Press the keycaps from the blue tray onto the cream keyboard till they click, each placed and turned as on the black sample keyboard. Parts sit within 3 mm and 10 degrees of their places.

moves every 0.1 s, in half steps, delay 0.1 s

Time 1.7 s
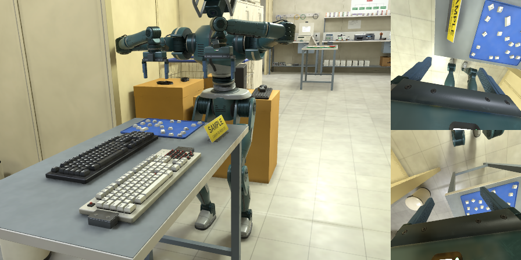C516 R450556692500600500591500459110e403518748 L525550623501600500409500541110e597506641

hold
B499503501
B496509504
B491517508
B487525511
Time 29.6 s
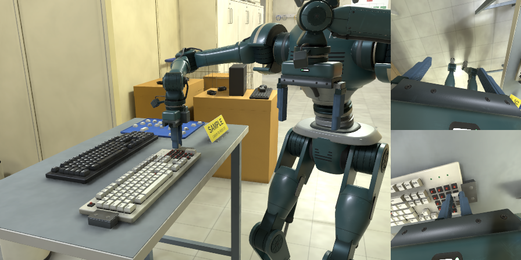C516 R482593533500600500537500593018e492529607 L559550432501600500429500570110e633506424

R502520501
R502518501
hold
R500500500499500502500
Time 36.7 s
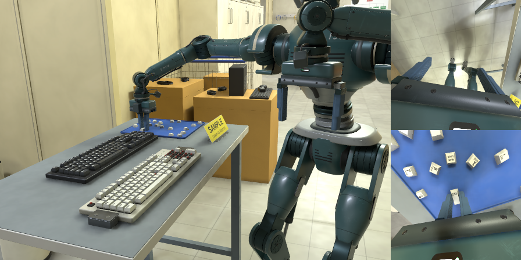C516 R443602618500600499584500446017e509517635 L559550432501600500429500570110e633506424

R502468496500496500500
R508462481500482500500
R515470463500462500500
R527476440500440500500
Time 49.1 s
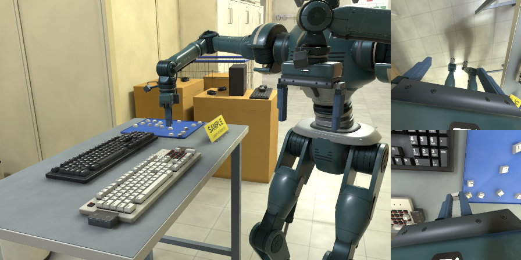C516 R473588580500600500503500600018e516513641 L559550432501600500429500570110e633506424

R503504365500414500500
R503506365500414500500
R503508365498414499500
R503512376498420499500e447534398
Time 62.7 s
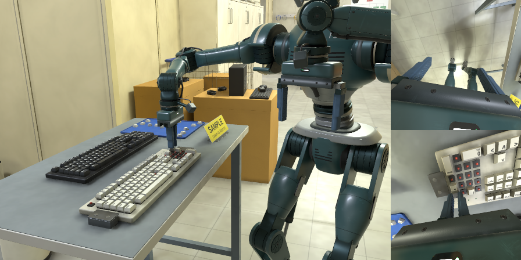C516 R478594535500600499463500407007e492529608 L559550432501600500429500570110e633506424

hold
hold
R500508500
R500516500
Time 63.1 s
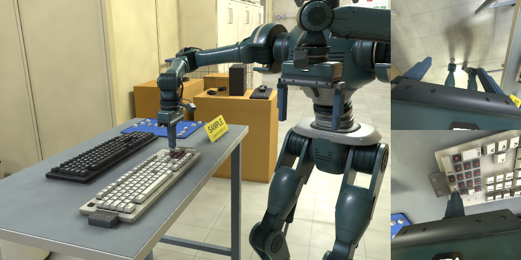C516 R478594535500600499463500407000e492529608 L559550432501600500429500570110e633506424

R500524500
R500530500
R500532500
hold
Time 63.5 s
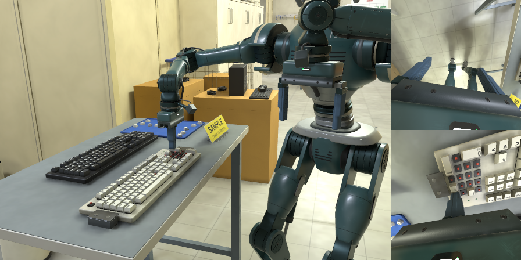C516 R478595535499600499463499407000e492529608 L560550432500600500429500570110e633506424

hold
R500504500
R500482504501500498523
R505472526
R512474555499502502500
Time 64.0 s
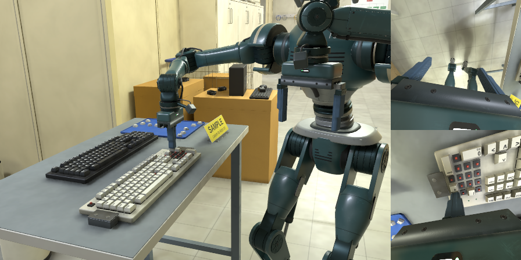C516 R478594535501600500463500407000e492529608 L559551431501600500428500570110e633506424

R517486585
R519494607500504500500
R524498622
R527500630501504498500
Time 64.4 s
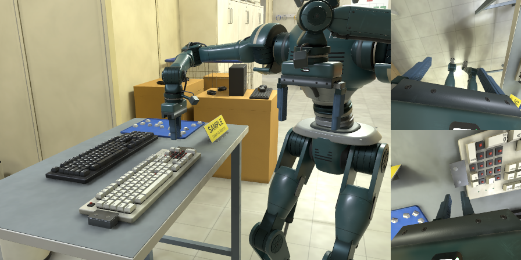C516 R481590551499600499462499408023e500523623 L559550431501600500429500570110e633506424

R527502634
R525504634e599446581
R524506631500502500500e602450568
R526508632500504500500e605452556
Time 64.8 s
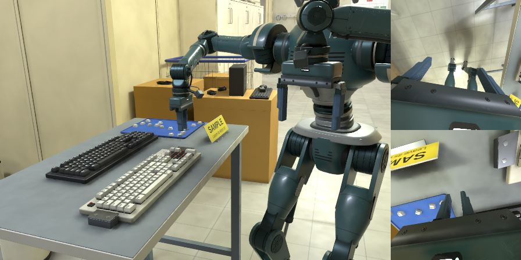C516 R486590579500600500460500408023e518512642 L559550432501600500429500570110e633506424

R526510632500504500500e602450542
R526512632500504500500e596458530
R523514624e580468520
R520514610503502499500e564480513
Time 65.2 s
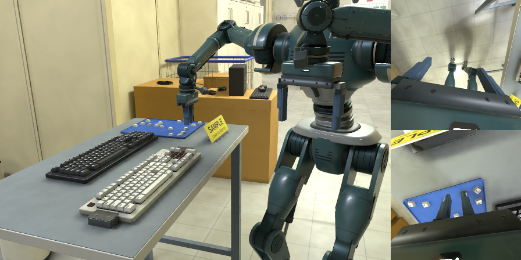C516 R492593610500600499457499410023e544500653 L559550432501600500429500570110e633505424

R518516587503502499500
R514514566
R507510540500502500500
R504508523
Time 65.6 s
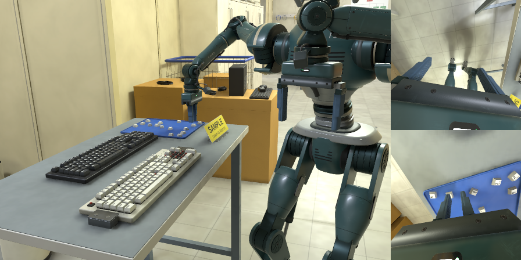C516 R496596626500600499456499410023e551498654 L559550432501600500429500570110e633506424

R501504509
hold
hold
hold
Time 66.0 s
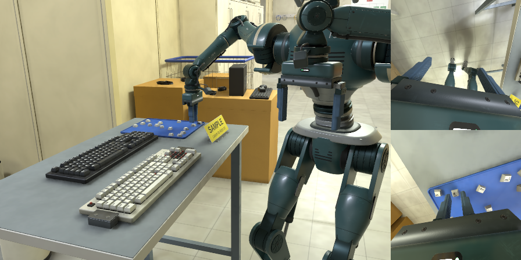C516 R496597628500600499456499410023e551498654 L559550432501600500429500570110e633506424

hold
R500510500
R501520503
R501524503
R500520500
R500514500
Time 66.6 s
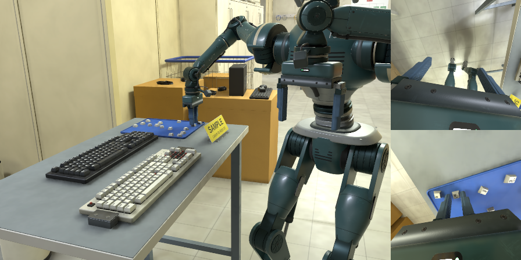C516 R496600629500600499456499410023e549499654 L559550432501600500429500570110e633506424

R500508500
R500504500
hold
hold
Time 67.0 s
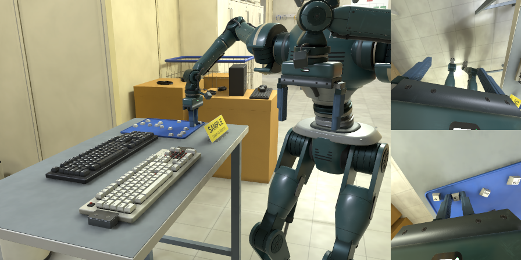C516 R496602629500600499456499410023e549500654 L559550432501600500429500570110e633506424

R500500500500500500491
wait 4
R500500500500500500496
hold
hold
R500484500
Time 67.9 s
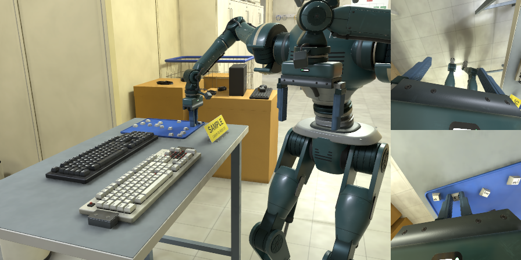C516 R496602629500600499456499410018e549500654 L559550432501600500429500570110e633506424

R499468497500504500500e519492501
R496462479500520500500e511494500
R493468454500540500500e494496498
R489474426500560500500e472502495
